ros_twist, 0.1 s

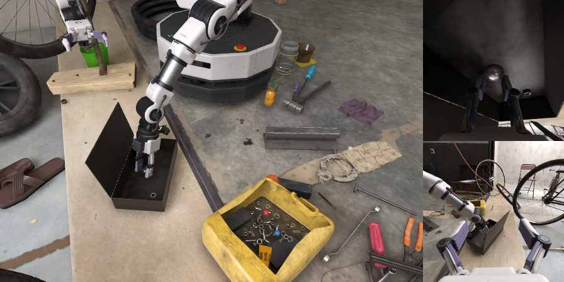R 551 -226 354, 63 78 -7, 78 -62 7, 96. L 690 -7 20, 33 -7 -94, 22 98 0, 33. Camera 1151 399 713, -68 -25 -69, -36 93 2

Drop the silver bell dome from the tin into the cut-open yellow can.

right_twist: {linear: {x: 0.000, y: 0.000, z: 0.000}, angular: {x: 0.00, y: 0.00, z: 0.00}}
right_gripper: {position: 0.096}
left_twist: {linear: {x: 0.000, y: -0.001, z: 0.000}, angular: {x: 0.00, y: 0.00, z: 0.00}}
left_gripper: {position: 0.032}
